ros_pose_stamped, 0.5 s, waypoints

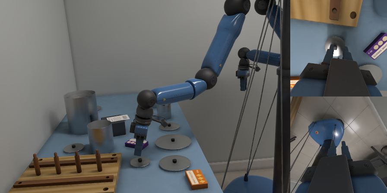R 193 -210 97, 0 0 -100, 5 -100 0, 21. L 294 737 54, 19 13 -97, 56 -83 0, 32. Base. Camera -412 1532 574, 61 -75 -27, -79 -61 -8
right_pose: {position: {x: 0.1932, y: -0.2104, z: 0.0971}, orientation: {x: -1.000, y: -0.026, z: -0.001, w: 0.001}}
right_gripper: {position: 0.0208}
left_pose: {position: {x: 0.2942, y: 0.7368, z: 0.0537}, orientation: {x: -0.951, y: -0.289, z: -0.109, w: 0.035}}
left_gripper: {position: 0.0318}
base: {forward: 0.0000, left: 0.0000, turn_left: 0.000}

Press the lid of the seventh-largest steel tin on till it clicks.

right_pose: {position: {x: 0.1931, y: -0.2100, z: 0.0972}, orientation: {x: -1.000, y: -0.026, z: -0.001, w: 0.001}}
left_pose: {position: {x: 0.2900, y: 0.7478, z: 0.0271}, orientation: {x: -0.951, y: -0.288, z: -0.109, w: 0.034}}
base: {forward: 0.0001, left: 0.0002, turn_left: 0.000}
